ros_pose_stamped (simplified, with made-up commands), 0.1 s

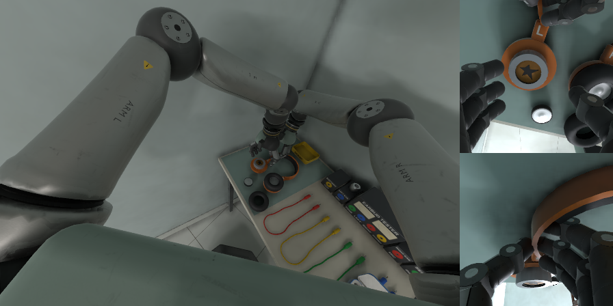R 613 -108 27, -36 28 -89, -62 -79 0, 0, tips 0 -11 144, 23 11 143, 0 6 147, -23 8 145. L 543 -53 91, -1 0 -100, -62 -78 0, 65, tips 0 43 145, 23 -40 147, 0 -40 147, -23 -40 147. Base. Camera 131 14 625, 60 12 -79, 19 -98 0
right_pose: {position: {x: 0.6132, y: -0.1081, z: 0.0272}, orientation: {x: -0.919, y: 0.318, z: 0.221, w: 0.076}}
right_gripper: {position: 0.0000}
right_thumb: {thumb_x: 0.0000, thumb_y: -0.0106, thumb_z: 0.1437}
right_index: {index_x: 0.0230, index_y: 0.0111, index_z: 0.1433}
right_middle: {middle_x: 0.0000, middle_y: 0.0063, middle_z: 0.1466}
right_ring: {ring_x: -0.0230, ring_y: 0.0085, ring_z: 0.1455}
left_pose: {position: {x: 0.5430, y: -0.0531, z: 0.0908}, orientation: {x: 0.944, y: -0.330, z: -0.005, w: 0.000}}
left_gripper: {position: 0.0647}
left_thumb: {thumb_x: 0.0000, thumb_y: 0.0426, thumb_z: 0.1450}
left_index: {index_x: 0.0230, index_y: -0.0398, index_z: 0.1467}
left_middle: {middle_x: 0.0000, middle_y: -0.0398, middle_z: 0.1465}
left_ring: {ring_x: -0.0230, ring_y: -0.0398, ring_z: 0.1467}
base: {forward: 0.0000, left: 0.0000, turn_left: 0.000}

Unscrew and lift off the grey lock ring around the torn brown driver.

right_pose: {position: {x: 0.6136, y: -0.1081, z: 0.0272}, orientation: {x: -0.919, y: 0.318, z: 0.220, w: 0.077}}
right_gripper: {position: 0.0003}
right_thumb: {thumb_x: 0.0000, thumb_y: 0.0095, thumb_z: 0.1336}
right_index: {index_x: 0.0230, index_y: 0.0031, index_z: 0.1393}
right_middle: {middle_x: 0.0000, middle_y: -0.0098, middle_z: 0.1386}
right_ring: {ring_x: -0.0230, ring_y: -0.0025, ring_z: 0.1405}
left_pose: {position: {x: 0.5432, y: -0.0531, z: 0.0905}, orientation: {x: 0.944, y: -0.330, z: -0.003, w: -0.002}}
left_gripper: {position: 0.0648}
left_thumb: {thumb_x: 0.0000, thumb_y: 0.0421, thumb_z: 0.1450}
left_index: {index_x: 0.0230, index_y: -0.0402, index_z: 0.1467}
left_middle: {middle_x: 0.0000, middle_y: -0.0403, middle_z: 0.1465}
left_ring: {ring_x: -0.0230, ring_y: -0.0402, ring_z: 0.1467}
base: {forward: 0.0000, left: 0.0003, turn_left: 0.000}
